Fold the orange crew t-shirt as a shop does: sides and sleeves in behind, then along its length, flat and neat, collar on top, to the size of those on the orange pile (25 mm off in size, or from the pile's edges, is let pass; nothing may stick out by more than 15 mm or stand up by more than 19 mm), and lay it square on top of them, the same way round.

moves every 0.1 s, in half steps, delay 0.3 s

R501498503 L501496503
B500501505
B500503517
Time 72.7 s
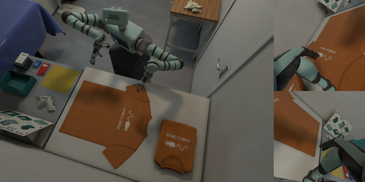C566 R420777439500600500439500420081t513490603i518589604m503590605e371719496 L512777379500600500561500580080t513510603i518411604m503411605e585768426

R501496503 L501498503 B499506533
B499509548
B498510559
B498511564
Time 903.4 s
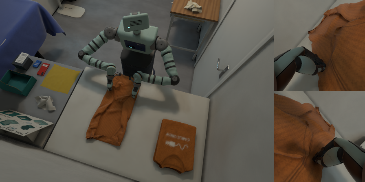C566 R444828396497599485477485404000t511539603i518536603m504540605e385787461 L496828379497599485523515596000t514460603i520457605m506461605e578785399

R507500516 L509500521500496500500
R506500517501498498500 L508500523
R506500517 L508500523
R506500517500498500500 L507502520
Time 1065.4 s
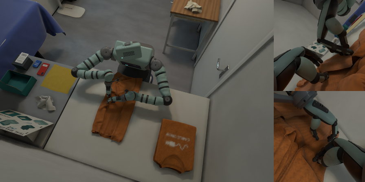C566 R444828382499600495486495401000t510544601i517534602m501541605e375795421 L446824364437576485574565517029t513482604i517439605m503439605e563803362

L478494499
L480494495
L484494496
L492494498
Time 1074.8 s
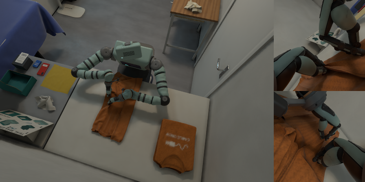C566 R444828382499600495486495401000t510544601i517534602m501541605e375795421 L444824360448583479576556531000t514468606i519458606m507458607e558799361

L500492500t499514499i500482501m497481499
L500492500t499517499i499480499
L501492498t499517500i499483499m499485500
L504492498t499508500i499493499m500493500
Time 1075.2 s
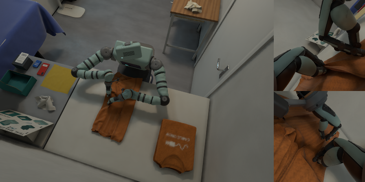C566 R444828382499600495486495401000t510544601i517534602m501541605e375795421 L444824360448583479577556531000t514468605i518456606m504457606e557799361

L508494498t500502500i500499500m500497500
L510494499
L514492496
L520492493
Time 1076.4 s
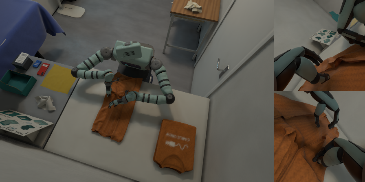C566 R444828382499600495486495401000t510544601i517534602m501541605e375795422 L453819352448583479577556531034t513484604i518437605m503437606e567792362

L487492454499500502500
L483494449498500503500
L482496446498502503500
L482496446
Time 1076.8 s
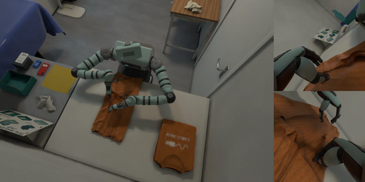C566 R444828382499600495486495401000t510544601i517534602m501541605e375795421 L452817342447582479576557531034t513484604i518437605m503437606e566787362

L482498446499500502500
L481498445498500503500
L477500448498502503500
L472504452498502503500
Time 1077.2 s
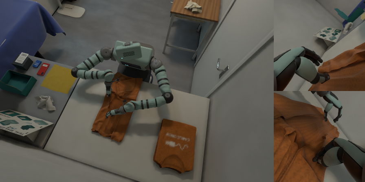C566 R444828382499600495486495401000t510544601i517534602m501541605e375795421 L448816330445581479576559529034t513484604i518437605m503437606e561784361

L470506453498502503500
L468508452
L468508452498500503500
L470506455498502503500
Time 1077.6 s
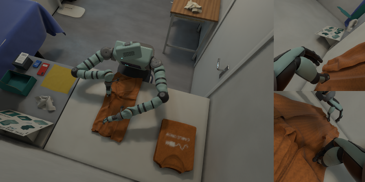C566 R444828382499600495486495401000t510544601i517534602m501541605e375795421 L442817317443580479575561527034t513484604i518437605m503437606e551780360

L483502474
L495498493
hold
hold
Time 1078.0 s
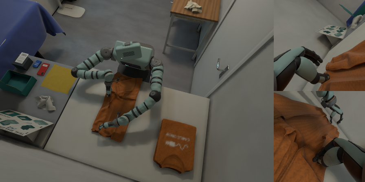C566 R444828382499600495486495401000t510544601i517534602m501541605e375795421 L436819308441578480574562526034t513484604i518437605m503437606e535777361

hold
hold
L501498505
L501496505
hold
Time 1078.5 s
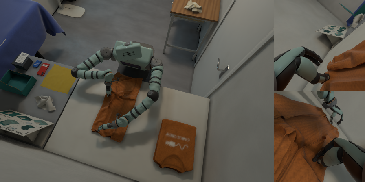C566 R444828382499600495486495401000t510544601i517534602m501541605e375795421 L434820305441578479574563525034t513484604i518437605m503437606e533778361

hold
hold
hold
hold
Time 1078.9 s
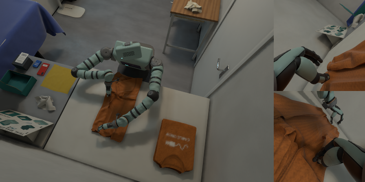C566 R444828382499600495486495401000t510544601i517534602m501541605e375795421 L434820305441578479574563525034t513484604i518437605m503437606e533778361

hold
L502498504
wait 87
R497480501497496501500i498490494 L521478512501488494500t500497500i500503500m500503500
R493462500496494500500t504504498i500499499m502497498 L542458519504478489500t500495500i500505500m500506500
R493454500496494500500t503486503i502515503m502511500 L551450524508474486500t500495500i500506500
R488456497495492501500t502473504i502526504m501520502 L550456526509474484500t500496500i500506500m500506500
R469462489495486501500t502471504i501524503m500517500 L552470534509476484500t500496500i500506500m500506500e536448514
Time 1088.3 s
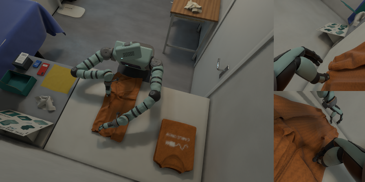C566 R443826382499600494488494401000t510544601i517534602m501541605e374794422 L437817306445580476574560530031t513483604i518439605m503438606e536776361

R451468481496482500500i501521502m501514499 L556482544511478485500t500496500i500506500m500506500
R442472476494480499500i499510500m501506499 L557486549512480486500t500496500i500506500m500506500
R442472476493478500500e470528564 L557488549513480485500t500496500i500506500m500506500
R442472476493478500500t500499500e477524556 L558488547512478484500t500496500i500506500m500506500
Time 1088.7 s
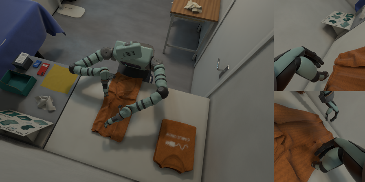C566 R438817380500600491497491400024t513521604i519556606m502559606e370791428 L449809312458587472572550548019t513478604i518446606m503446606e549765362

R444474473493480500500i499501500e484520544 L557488549511478485500t500496500i500506500m500506500
R454482455494480503500 L541496558512482486500t500496500i500506499m500506499
R466490434494478503500 L523502569513486489500t500495500
R471494426494478503500 L514508572512486491500t500495500
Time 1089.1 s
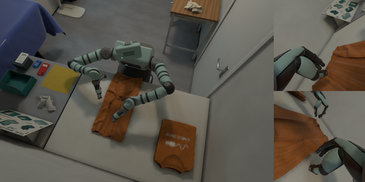C566 R425811374502599486513486402036t513515604i518563606m504563606e363795442 L462807322472592474568538563007t513473604i518453606m503453606e559756367

R472494424494480503500 L513508574510486490500t500495500i500501500m500501500e485468514
R474494425494480503500 L513506577510488490500t500495500
R477494427493480505500 L509504577512488491500t500498499
R493500427494480506500 L493508572511490493500t501490496i499507497m500503498
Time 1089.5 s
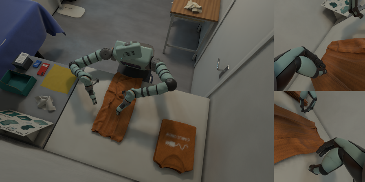C566 R416809359503598483529483406036t513515604i518564606m504563606e364800441 L467807337481596479562528573000t513468605i518458605m503458605e562750371

R510504427494480506500 L476512567508494493500t502482492i499513495m501506497
R517504427494480506500 L469514563506496494500t502481492i499514494m501506497
R519504428496480507500 L468514564507496495500t501491497i498507497m500502499
R520504429496480507500 L468512567506496497500t501500500i497501499m499500500
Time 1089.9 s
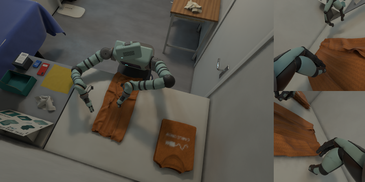C566 R412809343504598480544480412036t513515604i518564606m504563606e370804431 L467809353489598484558519579000t513465604i518458605m503459604e557743374

R524504431493480508500 L470512564505496496500t501500500i501502499m499499500
R531508435494480510500 L469516549504498498500
R538510439496482511500 L467522537504500498500i500502499
R541512441496482514500 L469526530503500499500t501499499e447508504
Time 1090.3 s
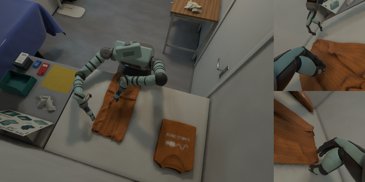C566 R414811328504598479556480419036t513515604i518564606m504563606e380805418 L461813366492599488556514582000t511463603i518458605m503460604e544739376

R540514447496484514500 L471528530503500499500
R530520464497490510500 L484536521
R519522483 L494542510i500502500
R512514495 L498528503
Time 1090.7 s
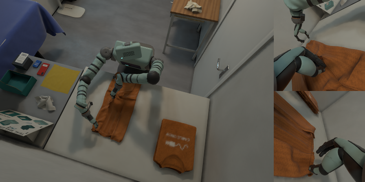C566 R421815312499597476570483430036t513515604i518564606m504563606e393802406 L453819375495599491555511583000t512463603i519457605m503459604e531738378

hold
R505496503 Lt501496499i499506498m501503500
Lt502487495i498511495m501506498
Lt503479490i497516492m501508496
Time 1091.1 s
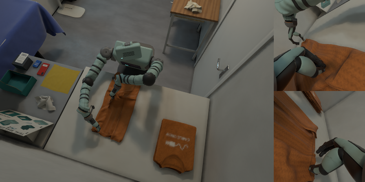C566 R424819308497597475572485432036t513515604i518564606m504563606e399801402 L451826377495599491555510583000t512463603i519457606m503459604e524742377

L502498501m501508496
Lt504481491
R503496502 L502498501
hold
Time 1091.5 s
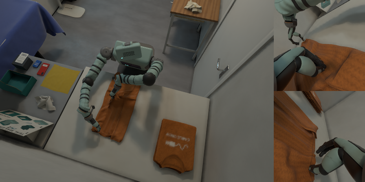C566 R424819308497597475572485432036t513515604i518564606m504563606e399802402 L451826377495599491555510583000t511461602i519461604m504460605e524742377

hold
R502496504
hold
L502500501
L501506498502500501500
L500508500
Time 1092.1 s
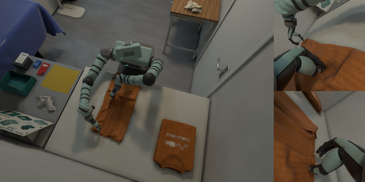C566 R424819308497597475572485432036t513515604i518564606m504563606e400801402 L451826377495599491555510583000t511460602i518461604m503460605e524743377

L502504501
L502502501
hold
L502498501
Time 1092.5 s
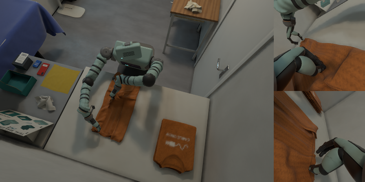C566 R424819308497597475572485432036t513515604i518564606m504563606e400801402 L451828377495600492555510583000t511460602i518461604m503460605e524744376

hold
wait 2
R501508505
R501520505
R501520505502502501500
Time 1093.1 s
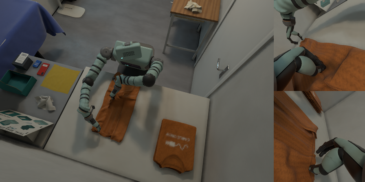C566 R424819308497597475572485432036t513515604i518564606m504563606e400801402 L451828377495600492555510583000t511460602i518461604m503460605e524744376

R501514505
R502508504500500500500
hold
hold
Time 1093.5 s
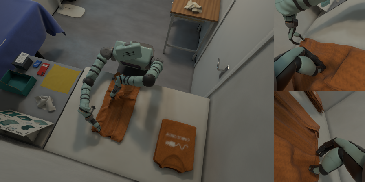C566 R424823308497597476572485432036t513515604i518564606m504563606e399804402 L451828377495600492555510583000t511460602i518461604m503460605e524744376

hold
Rt500505500i500494500m500494500
R503496502
Rt500505500i500494500m500494500
Rt500504500i500494500m500494500
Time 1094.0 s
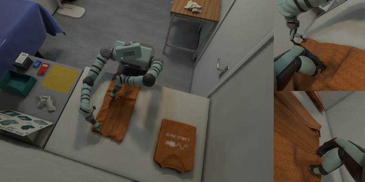C566 R424824308497597476572485432036t513515604i518564606m504563606e399805403 L451828377495600492555510583000t511460602i518461604m503460605e524744376

Rt500504500i500494500m500494500
Rt500504500i500494500m500494500
Rt500504500i500493500m500494500
Rt499504500i500494500m500494500
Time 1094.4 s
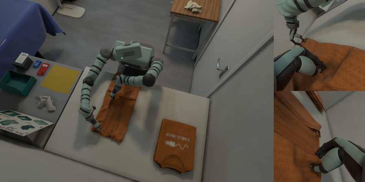C566 R425824308497597476572485432022t513521604i518556606m504555606e399805402 L451828377495600492555510583000t511460602i518461604m503460605e524744376

Rt499504500i500493500m500494500
Rt500505500i500493499m500494499
Rt500505500i500493499m500494499
Rt500505500i500493499m500494500
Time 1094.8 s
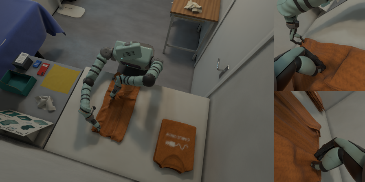C566 R425824308497597476572485432010t513525605i518548606m504548606e399805402 L451828377495600492555510583000t511460602i518461604m503460605e524744376

Rt500505500m500495500
Rt500507500m500495500
Rt501508498m500497498
R502496504498498499500t502518494i499490496m501493496
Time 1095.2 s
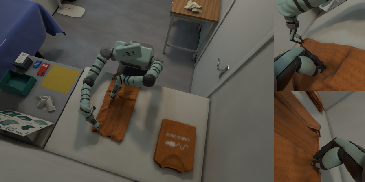C566 R425824308497597476572485432001t513528605i518542605m503542606e399805402 L451828377495600492555510583000t511460602i518461604m503460605e524744376

R501488503495496488500t503527489i498484493m501489494
R499480502492494477500t503529487i497482491m501488494
R500478500493492473500
R500478500493490473500
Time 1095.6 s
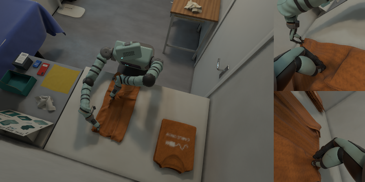C566 R425824308499597475572483433000t513529606i519542605m504542606e399805403 L451828377494600492555510583000t511460602i518461604m503460605e524744376

R502480501493488473500i498483491
R503484499494486471500
R501490498494486471500
R503494499494488474500
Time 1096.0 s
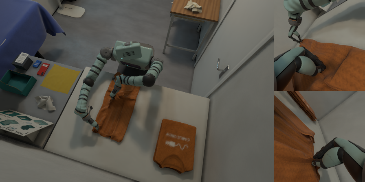C566 R425820308520593470571465439000t512529606i518541605m503541607e399806403 L451828377495600492555510583000t511460602i518461604m503460605e524744376

R502494501497494485500
R502494504499498495500
hold
hold
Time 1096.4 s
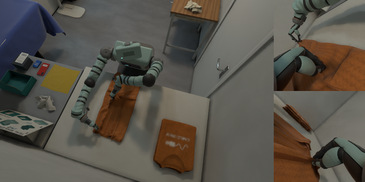C566 R426818307540586469568449447000t513529606i518541605m503541607e402805401 L451828377495600492555510583000t511460602i518461604m503460605e524744376

hold
hold
hold
R501496505
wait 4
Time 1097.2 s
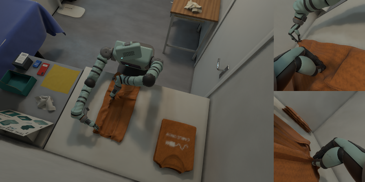C566 R426818307543585469567447448000t513529606i518541605m503541607e403805401 L451828377495600492555510583000t511460602i518461604m503460605e524744376

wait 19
R510492499499500497500
R518486492498500496500
R523486488495500493500
R524490486495498493500
R522498490495498493500
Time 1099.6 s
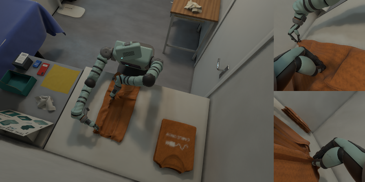C566 R427817306544584469567446448000t513529606i518541605m503541607e403804400 L451828377495600492555510583000t511460602i518461604m503460605e524744376

R522504494497500494500
R513502501498500496500 L501500503
hold
hold
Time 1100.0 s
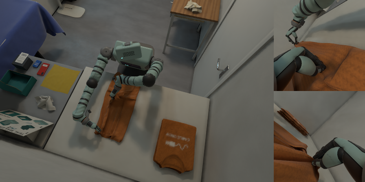C566 R431816302549581467564441451000t513529606i518541605m503541607e409799397 L451828377495600492555510583000t511460602i518461604m503460605e524744376

L502498501
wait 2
R504506509502502501500
R504516509
R502516508499502502500
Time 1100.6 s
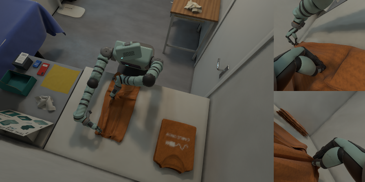C566 R432817301550580466563440452000t513529606i518541605m503541607e411797396 L451828377495600492555510583000t511460602i518461604m503460605e524744376

R501514510500502504500
R497512510501502505500
R492512509501502505500
R490510510503500506500
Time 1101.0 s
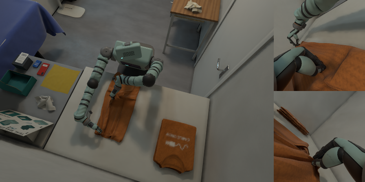C566 R432820301549580466563441450000t513529606i518541605m503541607e410801397 L451828377495600492555510583000t511460602i518461604m503460605e524744376

R487506511502500508500
R488504514502502508500
R488504514505500507500
R487500511506500506500
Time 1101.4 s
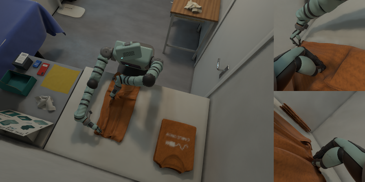C566 R430824302545583467565444449000t513529606i518541605m503541607e409802398 L451828377495600492555510583000t511460602i518461604m503460605e524744376

R491496508505500507500
R495496509503500506500
hold
hold
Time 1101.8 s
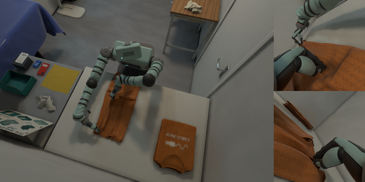C566 R426825303540586470568449447000t513529606i518541605m503541607e408802398 L451828377495600492555510583000t511460602i518461604m503460605e524744376

hold
hold
R505496507
R507496508
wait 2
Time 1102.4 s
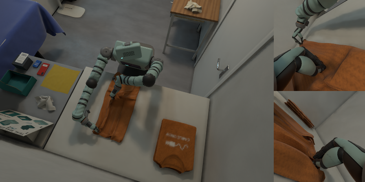C566 R425825304538588471569452446000t513529606i518541605m503541607e408800398 L451828377495600492555510583000t511460602i518461604m503460605e524744376

hold
R500496507502500501500
R500494507502500504500t502522491i499489495m500494496
R500492507502500504500t501504497i500506500m500509499
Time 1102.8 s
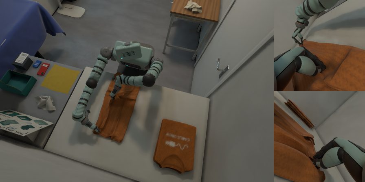C566 R426825304538588471569452446000t513529606i518541605m503541607e407801398 L451828377495600492555510583000t511460602i518461604m503460605e524744376

R500492507502500504500t500489499i501520501m500517500
R501492505504500505500t501484499i502521500m501520499
R502490508503500506500t500483500i501519499m501517499
R504490509501500505500t500491500i500508499m500509499
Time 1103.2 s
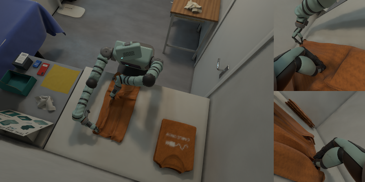C566 R425825304537589472570454445000t512530605i516542605m503543606e408799397 L451828377495600492555510583000t511460602i518461604m503460605e524744376

R499492509502500504500t500497500m500503500
R499490509504500505500
R501488510504502505500
R498486511502504504500
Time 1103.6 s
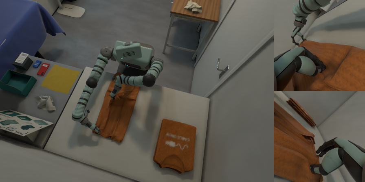C566 R425824304533591474572458445036t513515604i518564605m504563605e409796396 L451828377495600492555510583000t511460602i518461604m503460605e524744376

R495482513502506504500
R491474516504508505500 L499500502
R490464517504514505500
R492454523504522505500
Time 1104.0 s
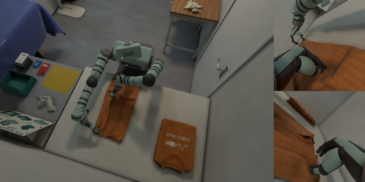C566 R424822304530592477572462443037t513515604i518564605m503564605e409794396 L451828377494600492555510583000t511460602i518461604m503460605e523744376

R495448529504528505500
R502456529503528502500
R508468526502526501500
R509474524503524502500
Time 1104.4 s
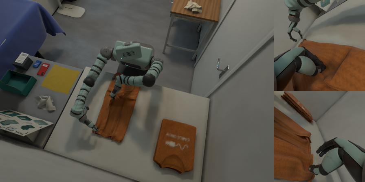C566 R421815307524594477567467433037t513515604i518564605m503564605e400800401 L451828377494600492555510583000t511460602i518462604m503460605e523744376

R510476522504522500500
R507484516503514499500
hold
R503498502500500500500
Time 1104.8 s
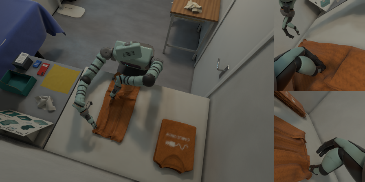C566 R421808312516595475552470420037t513515604i518564605m503564605e392803407 L451828377495600492555510583000t511460602i518462604m503460605e523744376

hold
hold
hold
hold
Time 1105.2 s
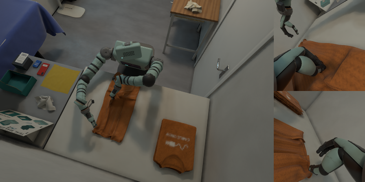C566 R422806314515596475546471416037t513515604i518564605m503564605e390803408 L451828377495600492555510583000t511460602i518462604m503460605e523744376

R500496500
R499496497
R499496497
hold
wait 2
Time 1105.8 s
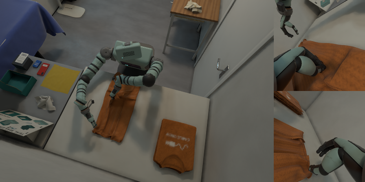C566 R422806313515596475547471417037t513515604i518564605m503564605e391803407 L451828377495600492555510583000t511460602i518462604m503460605e523744376

L503476499
L506456494499500502500
L508454482496502502500
L510464471495504504500
